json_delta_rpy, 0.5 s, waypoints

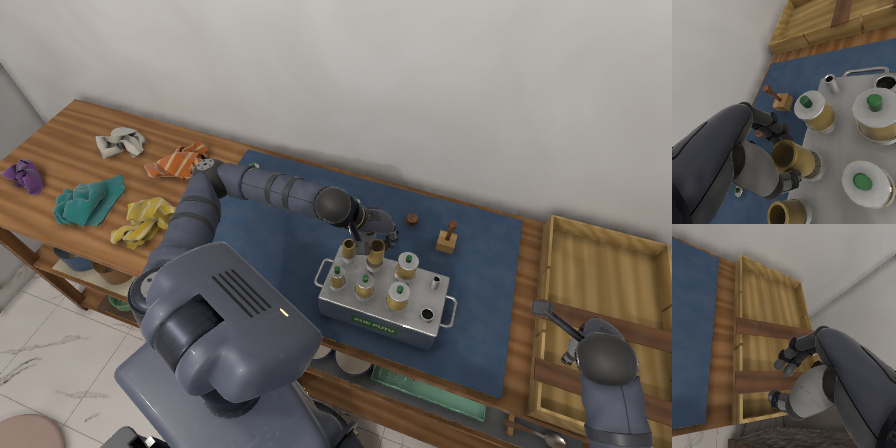R 511 -370 269, 0 0 -100, 99 -17 0, 25, tips 14 27 124, 24 67 125, 7 66 125, -10 41 66, -22 39 59. L 495 74 207, 0 -1 -100, -89 46 0, 33, tips 15 -22 124, 24 -70 125, 6 -70 125, -10 -42 56, -22 -41 51. Base. Camera 32 -200 1029, 45 39 -81, 65 -76 -1

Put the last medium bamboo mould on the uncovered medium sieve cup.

{"right": {"position": {"x": 0.0, "y": -0.1, "z": -0.1}, "thumb": {"thumb_x": 0.1, "thumb_y": -0.1, "thumb_z": 0.0}, "index": {"index_x": -0.1, "index_y": 0.3, "index_z": -0.1}, "ring": {"ring_x": 0.0, "ring_y": 0.0, "ring_z": 0.1}, "little": {"little_x": -0.1, "little_y": -0.1, "little_z": -0.5}}, "left": {"position": {"x": -3.0, "y": -1.4, "z": -7.5}, "grip": 0.19, "thumb": {"thumb_x": 0.7, "thumb_y": -13.5, "thumb_z": -2.7}, "index": {"index_x": -1.0, "index_y": 6.6, "index_z": -2.1}, "middle": {"middle_x": -0.7, "middle_y": 6.2, "middle_z": -1.6}, "ring": {"ring_x": -0.2, "ring_y": -0.2, "ring_z": -0.1}, "little": {"little_x": 0.7, "little_y": 0.8, "little_z": 0.7}}}
